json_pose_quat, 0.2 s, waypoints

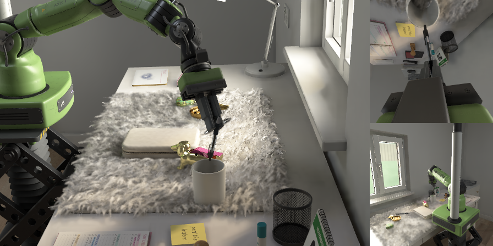R 578 -346 220, 28 -57 -77, 90 44 0, 10. Camera 601 -1466 697, -7 92 -39, 100 6 -5
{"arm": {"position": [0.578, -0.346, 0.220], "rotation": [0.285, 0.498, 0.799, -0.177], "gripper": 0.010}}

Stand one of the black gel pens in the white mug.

{"arm": {"position": [0.574, -0.334, 0.172], "rotation": [0.285, 0.499, 0.799, -0.177], "gripper": 0.007}}
